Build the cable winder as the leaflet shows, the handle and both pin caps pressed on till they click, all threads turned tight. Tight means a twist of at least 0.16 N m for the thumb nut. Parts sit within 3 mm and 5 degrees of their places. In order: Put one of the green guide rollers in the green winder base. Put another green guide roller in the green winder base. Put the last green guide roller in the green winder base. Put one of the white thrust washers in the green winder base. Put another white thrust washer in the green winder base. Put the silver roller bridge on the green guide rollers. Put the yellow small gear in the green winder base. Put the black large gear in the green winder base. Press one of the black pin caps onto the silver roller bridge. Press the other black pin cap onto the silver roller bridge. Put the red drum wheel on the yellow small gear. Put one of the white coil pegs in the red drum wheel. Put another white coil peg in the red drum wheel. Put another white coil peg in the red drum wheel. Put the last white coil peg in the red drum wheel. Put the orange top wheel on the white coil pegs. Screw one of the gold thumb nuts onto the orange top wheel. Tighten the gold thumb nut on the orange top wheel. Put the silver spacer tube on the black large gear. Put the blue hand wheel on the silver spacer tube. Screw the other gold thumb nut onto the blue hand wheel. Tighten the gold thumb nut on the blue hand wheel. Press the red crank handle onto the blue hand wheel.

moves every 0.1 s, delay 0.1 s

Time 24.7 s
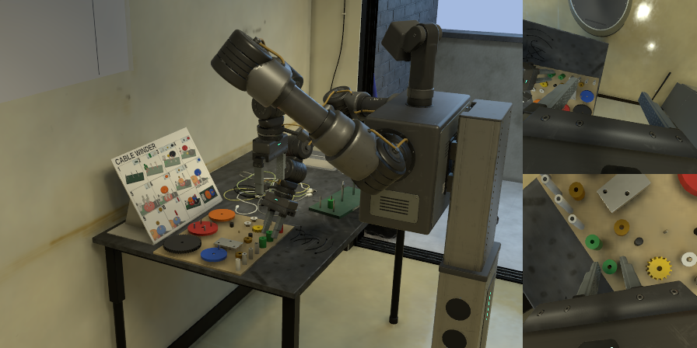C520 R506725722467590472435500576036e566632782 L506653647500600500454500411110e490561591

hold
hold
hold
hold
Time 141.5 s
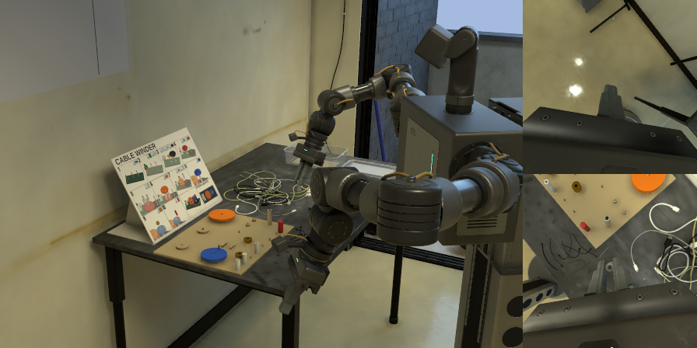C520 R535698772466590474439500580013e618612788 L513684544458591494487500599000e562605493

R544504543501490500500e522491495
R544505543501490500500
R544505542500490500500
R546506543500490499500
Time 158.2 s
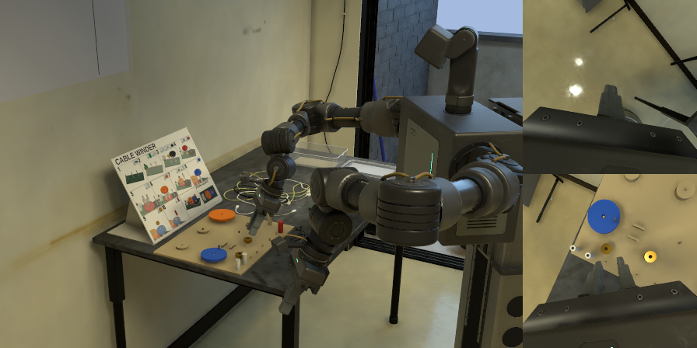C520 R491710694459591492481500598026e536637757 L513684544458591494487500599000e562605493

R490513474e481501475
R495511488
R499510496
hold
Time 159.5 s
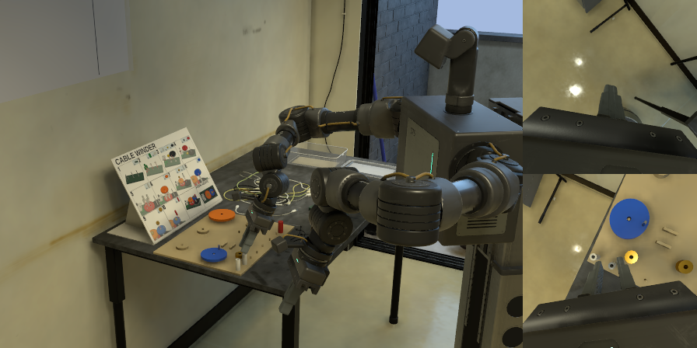C520 R487718682459591492481500598026e528639746 L513684544458591494487500599000e562605493

R500516501500500501500
R500511500
R501506500
R500502500
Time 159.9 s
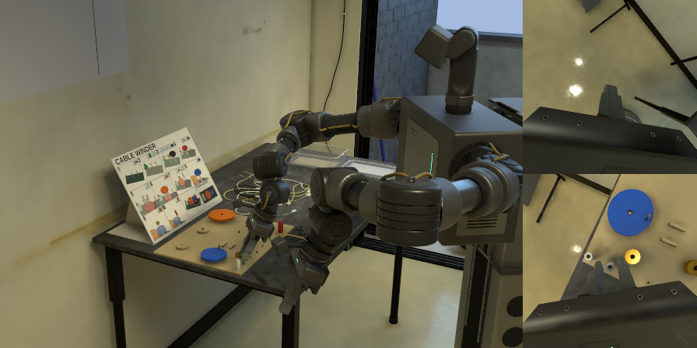C520 R487724682458590492481500598026e529643746 L513684544458591494487500599000e562605493

hold
R500500500
R500500500500500500474
hold
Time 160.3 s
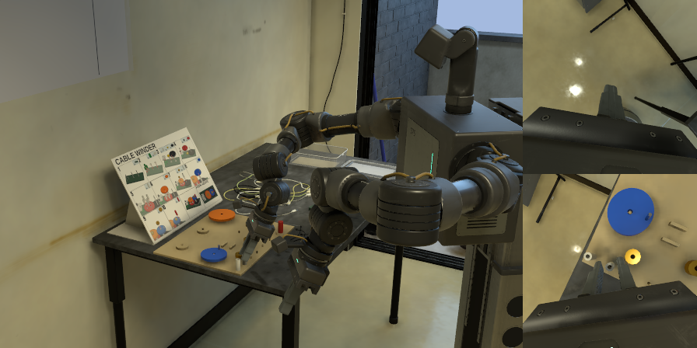C520 R487724682458590492481500598026e529644746 L513684544458591494487500599000e562605493

hold
hold
R500498500
R500493500
R501487501500501500500
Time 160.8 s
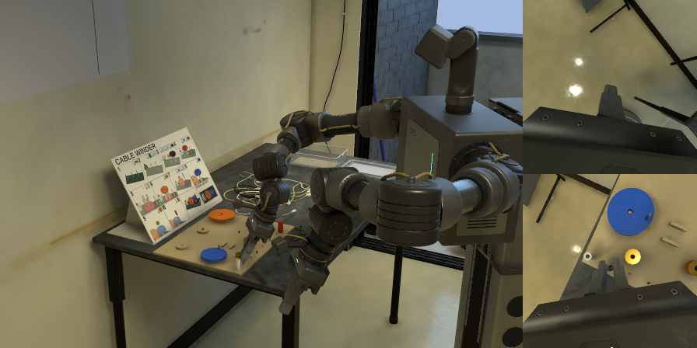C520 R487724682458590492481500598013e529644746 L513684544458591494487500599000e562605493

R504480507500503500500
R508475516500506500500
R514475531500508500500
R520478543500509499500
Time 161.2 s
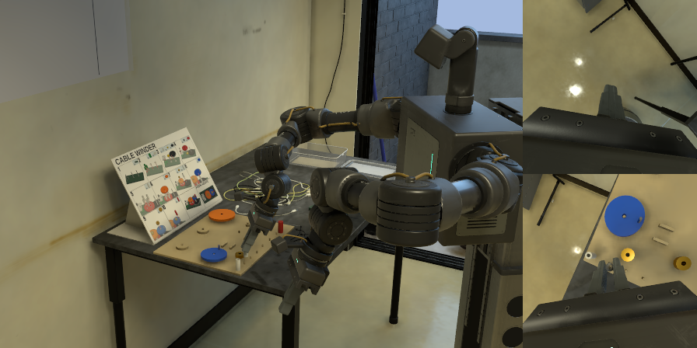C520 R488717685457590493485500599013e529639748 L513684544458591494487500599000e562605493

R524481551500510499500e527476536
R525482553500511500500e531474537
R525483553500512500500e535477537
R526483552500513500500e538483533
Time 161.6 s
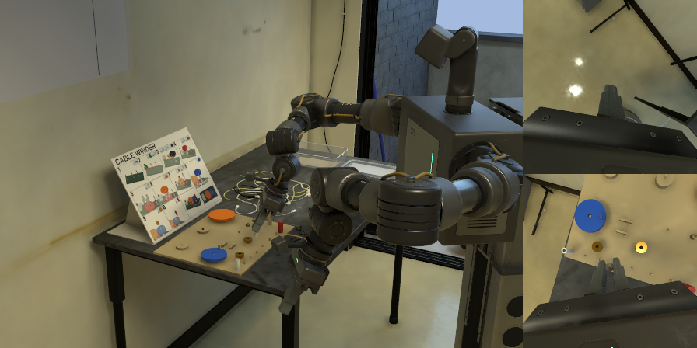C520 R497708706457590500500500600013e542629765 L513684544458591494487500599000e562605493

R526484552500513499500
R528485553500513499500
R529487552500512500500
R532489551501513500500
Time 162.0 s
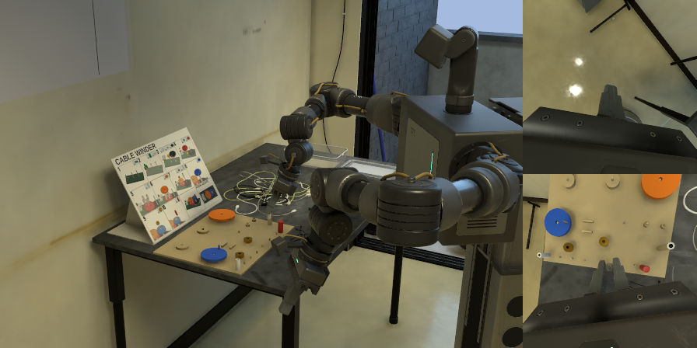C520 R506703723458590506515501599013e555625775 L513684544459591494487500599000e562605493

R534491549501513500500
R535493548500513500500
R537496547500512500500
R539499546500513500500
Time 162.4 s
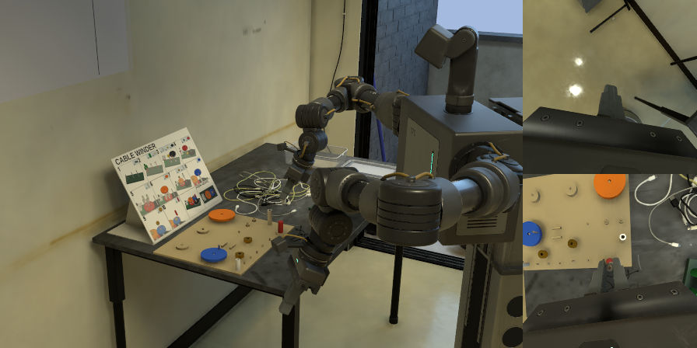C520 R520699745459590514534501594013e582622787 L513684544458591494487500599000e562605493

R542501544500513500500
R543502542500512499500
R545504541500512499500
R545506539500512500500e565493496
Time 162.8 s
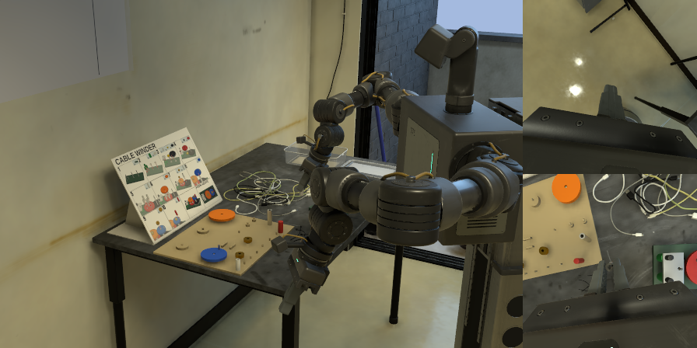C520 R536699763463591520549500587013e607618789 L513684544458591494487500599000e562605493

R546508539500512500500e565497492
R547509537500512500500e563499488
R547510537500512500500
R546509536501512501500
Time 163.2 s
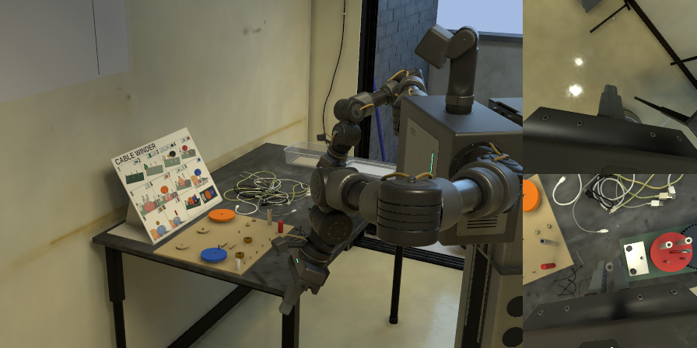C520 R554702778467591526563501578013e631617786 L513683544458591494487500599000e562605493

R546510535501511500500
R543510533500510500500e546504479
R534512526500508500500e535510483
R523513517500506500500
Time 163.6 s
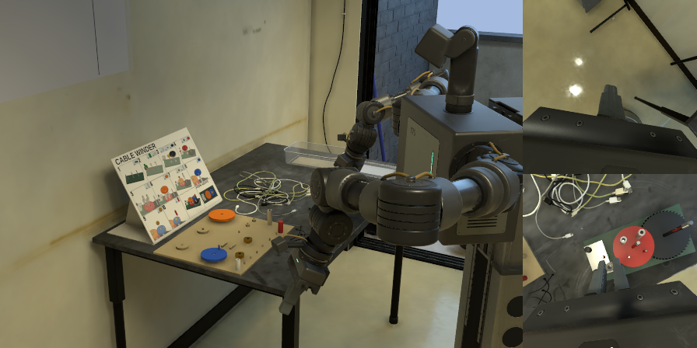C520 R569706790470590531572500569013e646617780 L513684544458591494487500599000e562605493

R511512509
R504510504
hold
hold
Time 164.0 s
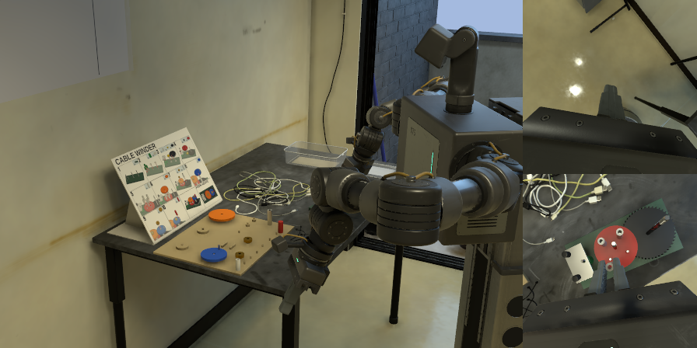C520 R575711795472590532576500565013e651621777 L513684544458591494487500599000e562605493

hold
hold
hold
R498501502
R497501504
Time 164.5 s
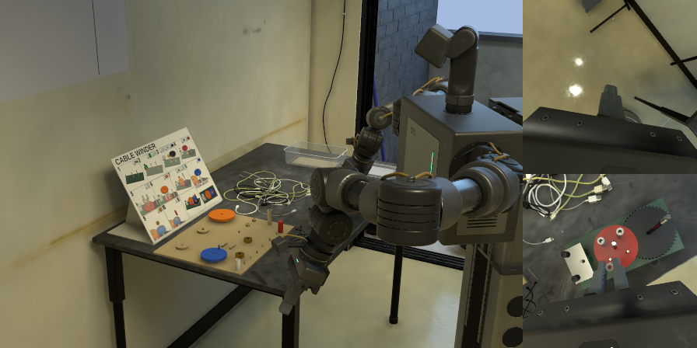C520 R575711795472590532576500565013e651621777 L513684544458591494487500599000e562605493

R495501505
R495501505
R497503503
R499505501
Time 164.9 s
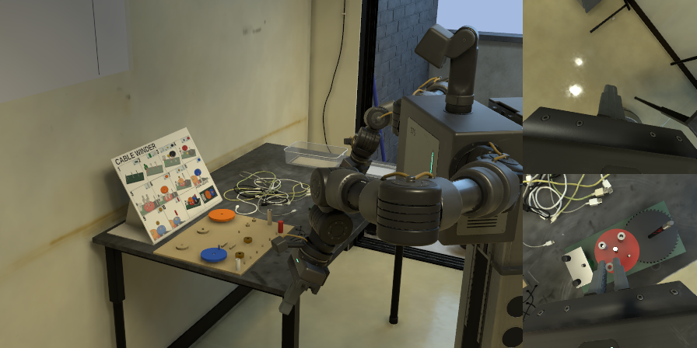C520 R574712797472590532576500565013e650621778 L513684544458591494487500599000e562605493

R500508500
R500509500
R500510500
R500510500
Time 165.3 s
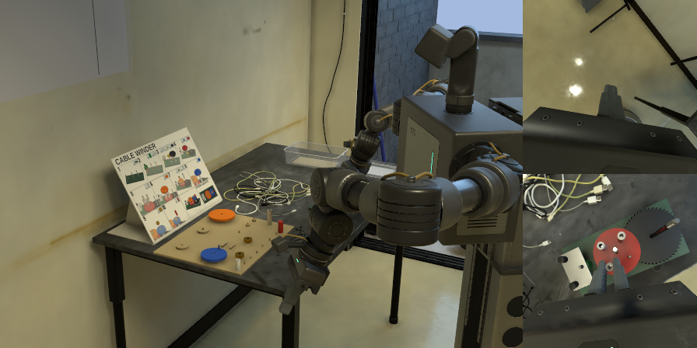C520 R574715797472590532576500565013e649623778 L513684544458591494487500599000e562605493

R500507500
hold
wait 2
R500500500500501500510
R501500500500501500508
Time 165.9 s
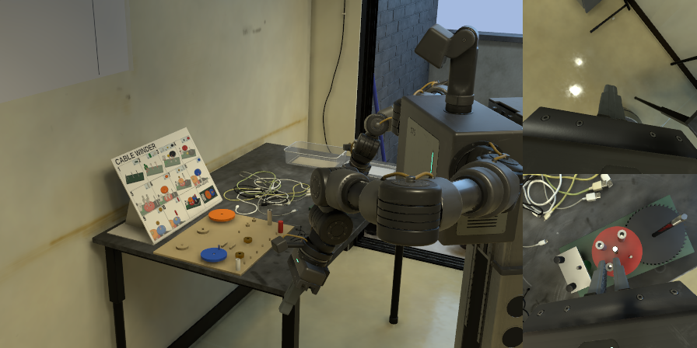C520 R573717797472590532576500565013e649624779 L513684544458591494487500599000e562605493

R500500500500500500500
hold
R500497500
R500491500
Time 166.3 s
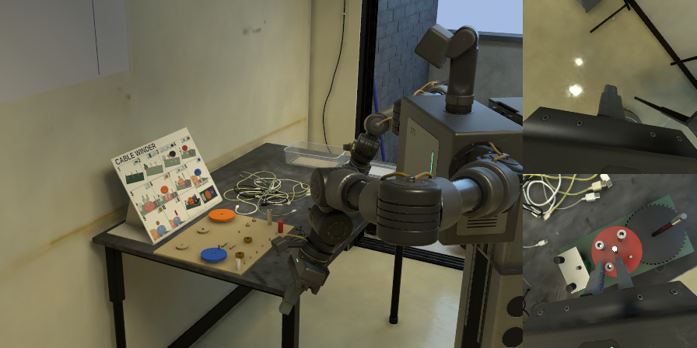C520 R573717797472590532576500565021e648624779 L513684544458591494487500599000e562605493

R498481498500499500500e502492499
R495469495500498500500
R484467488500496500505
R469475477500493500500
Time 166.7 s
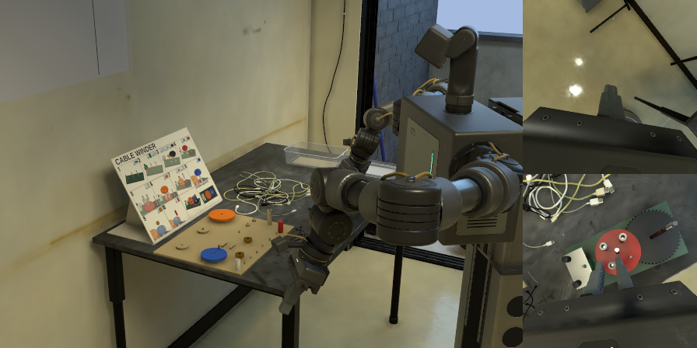C520 R572708796471590532575500566021e648619779 L513684544458591494487500599000e562605493

R456485468500491500500
R451492465500491500500e447500521
R451494465500492500500
R452495464500491500500
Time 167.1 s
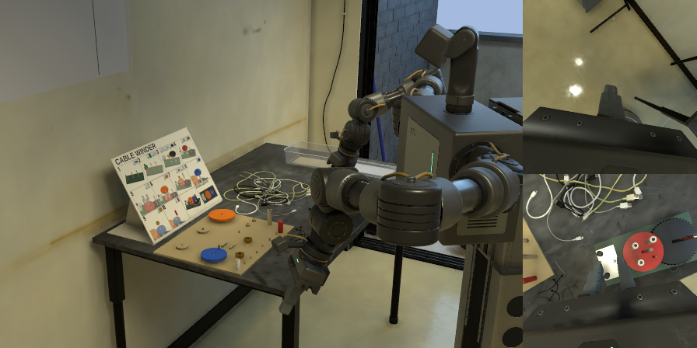C520 R559703785468590529568500573026e635617784 L513684544458591494487500599000e562605493

R453495463500491500500
R453496463500490500500
R453497461499490500500
R455499459499489499500
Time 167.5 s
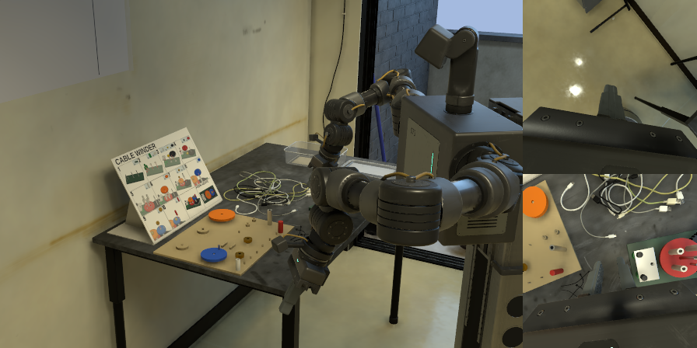C520 R540701771465590525559500581026e610618789 L513684544458591494487500599000e562605493

R457500457500489500500
R459501455500489500500
R461501454500490500500
R463503452500490500500e437508482
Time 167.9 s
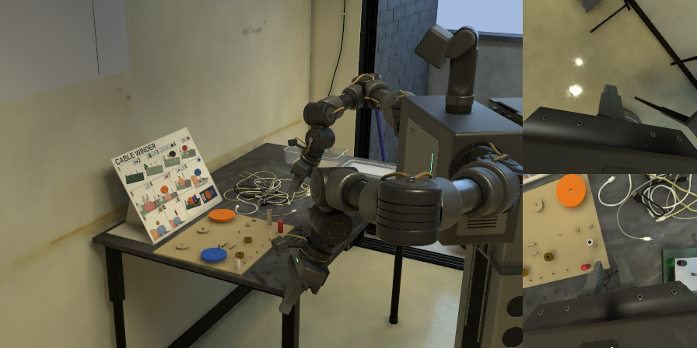C520 R523701754462590519546501589026e585622787 L513684544458591494487500599000e562605493

R464504450500490500500e437505477
R467505450500490500500e441501474
R469506448500490500500e441494470
R471507448500490500500e443488467
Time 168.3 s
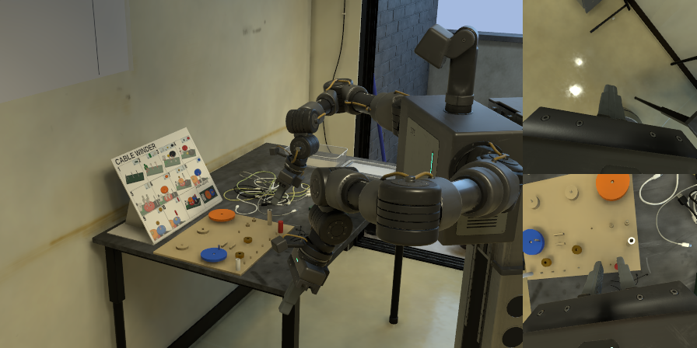C520 R510702735460591514534501594026e561624779 L513684544458591494487500599000e562605493

R473507447500490500500e447491463
R475508446500490500500e452498461
R476509445500490500500e456504459
R476509445500490500500e460507459
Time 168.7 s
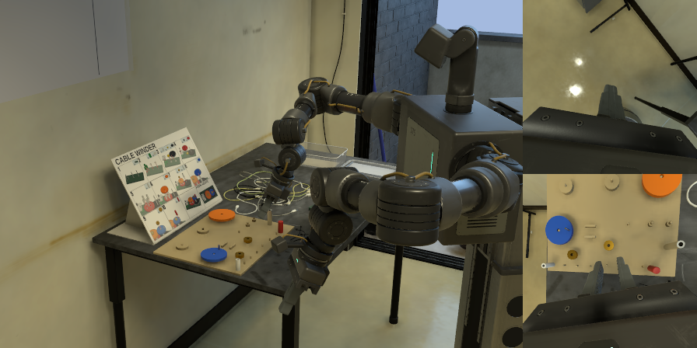C520 R498706712459591508519500598026e536622760 L513684544458591494487500599000e562605493

R477509446499490500500e467507459
R477509446499490500500
R478510447500490501500
R478510448500491501500
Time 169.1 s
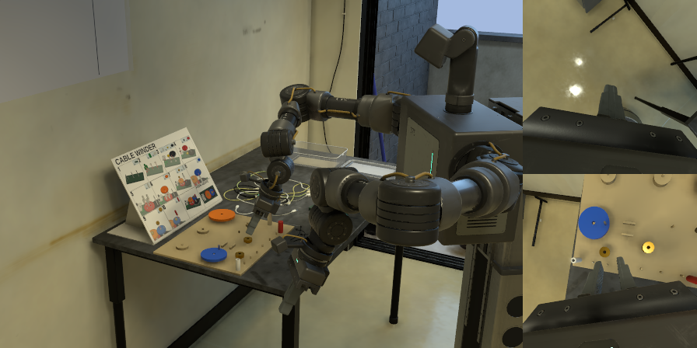C520 R490709693458591503508501600026e526624748 L513684544458591494487500599000e562605493

R482511455500493500500
R486512466499494500500
R492513480500495500500
R496511492
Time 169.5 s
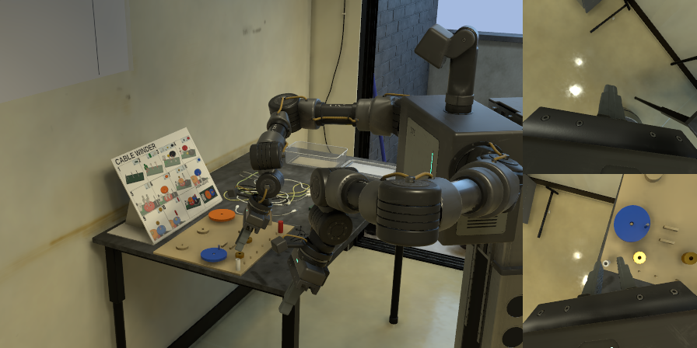C520 R483714675458591499497500600026e519628733 L513684544458591494487500599000e562605493

R500507499
R501504501
hold
hold
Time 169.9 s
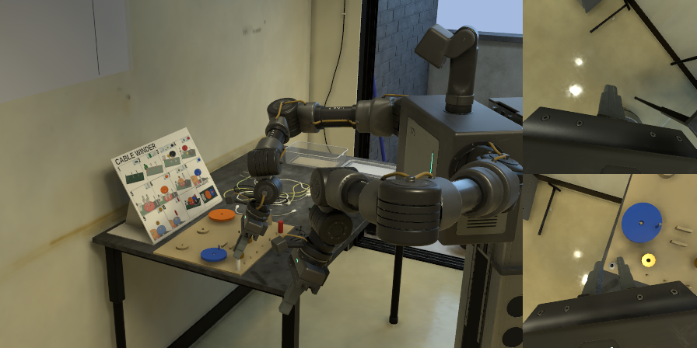C520 R482717673458591498495500600026e518630731 L513684544458591494487500599000e562605493

hold
hold
R500506501
R501512501499500501500
R501516501
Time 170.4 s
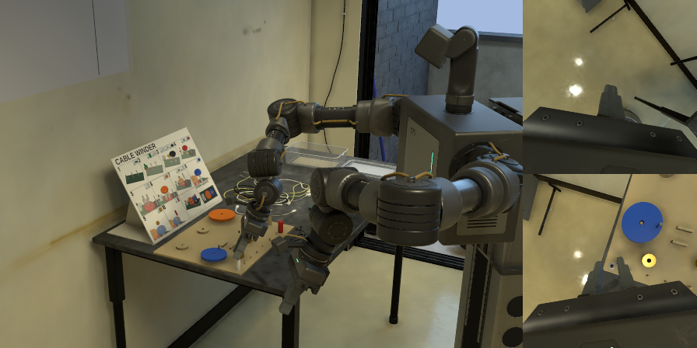C520 R482718673458591498495500600026e518631731 L513684544458591494487500599000e562605493

R501515501
R500511500
hold
R500502499
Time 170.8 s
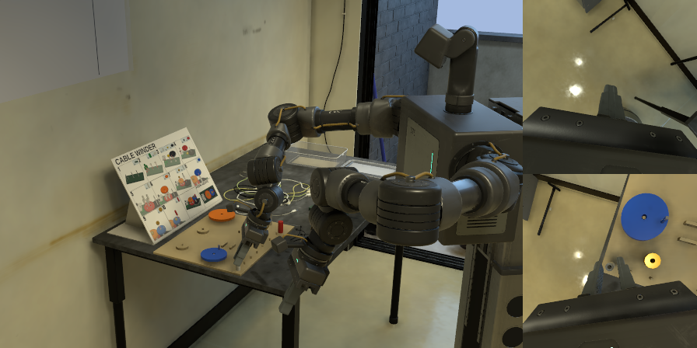C520 R482724674457590497495501600026e519635732 L513684544458591494487500599000e562605493

hold
R500500500500500500474
hold
hold
hold
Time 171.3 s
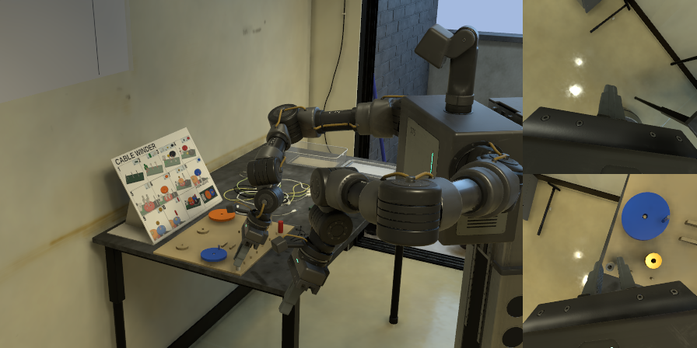C520 R482724674457590497495501600015e519635732 L513684544458591494487500599000e562605493

hold
hold
R500497500
R500491500
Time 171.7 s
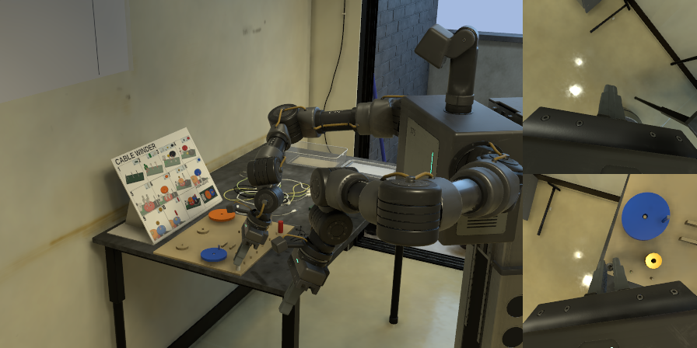C520 R482724674457590497495501600012e519635732 L513684544458591494487500599000e562605493

R501481503e499485504
R504470508e500475509
R508467520e507474519
R514471536
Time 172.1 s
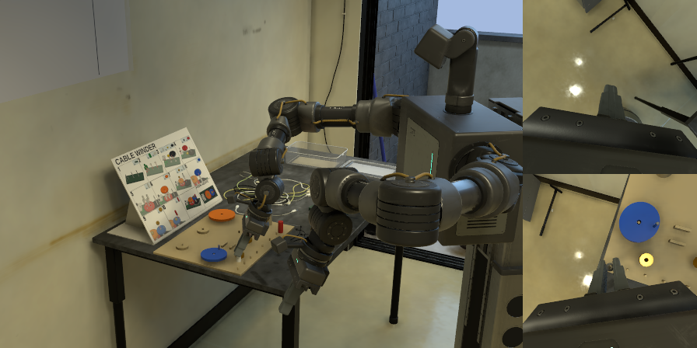C520 R483715675457590497495501600012e519630734 L513684544459591494487500599000e562605493

R519479549
R522484555
R522487556
R522488555
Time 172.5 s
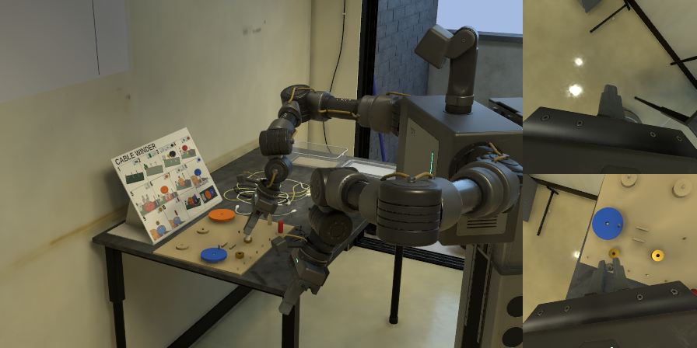C520 R490707694457590497495501600012e528624750 L513684544458591494487500599000e562605493

R522487555
R522488555
R523489556
R525490555
